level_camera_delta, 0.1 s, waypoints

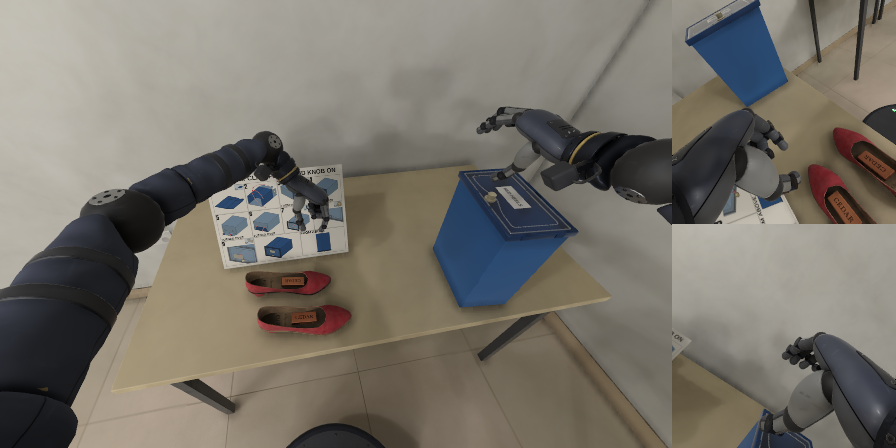R 299 242 437, -17 77 62, -20 -64 74, 80, tips 15 -1 124, 20 94 125, 4 95 126, -13 95 122, -27 93 108. L -62 468 456, -3 96 -27, -100 -2 7, 19, tips 15 -23 125, 15 -70 125, 6 -44 75, -10 -40 67, -22 -39 60. Base. Head 0 45. Camera 694, 0 71 71, 100 0 0

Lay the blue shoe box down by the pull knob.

R500499500499500500501t500500500i500501500m500501500l500502500 L510485505497483500501t500501499i500499500m500500500r500500500l500500500 B500500500
